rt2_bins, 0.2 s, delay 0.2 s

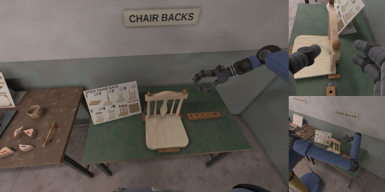R 729 -372 412, 10 79 -60, 99 -8 6, 59, tips 0 -42 176, 15 40 178, -15 40 178. Base. Camera 134 -13 997, 66 -2 -75, -3 -100 -1

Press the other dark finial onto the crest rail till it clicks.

0 128 124 132 128 128 128 155 128 128 128 128 128 128 128 128 128 128 128 128
